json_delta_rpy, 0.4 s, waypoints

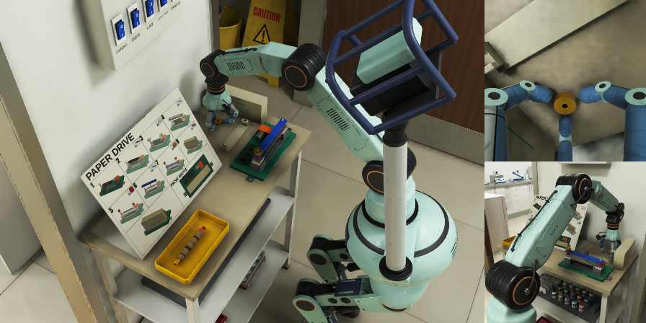R 557 -159 4, 0 0 -100, 92 39 0, 38, tips 0 -27 133, 24 13 132, -23 14 133. Base. Camera -7 1120 1272, 24 -65 -72, -94 -34 0

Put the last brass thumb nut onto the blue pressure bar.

{"arm": {"position": {"x": 0.1, "y": -0.2, "z": -0.4}, "rotation": {"roll": 0.0, "pitch": -0.1, "yaw": 0.0}, "grip": 0.15, "thumb": {"thumb_x": 0.0, "thumb_y": 7.0, "thumb_z": -0.5}, "index": {"index_x": -6.5, "index_y": -3.5, "index_z": -0.5}, "middle": {"middle_x": 6.5, "middle_y": -4.0, "middle_z": -0.5}}}
